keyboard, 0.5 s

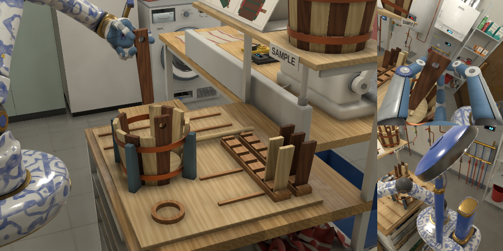R -143 326 1148, 48 -1 -87, -87 7 -48, 35, tips 0 -38 153, 18 10 146, -16 11 146. Base. Camera 1565, -1 44 90, 100 2 0

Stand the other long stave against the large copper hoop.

> a12 w2 k1 e4 j3 x15
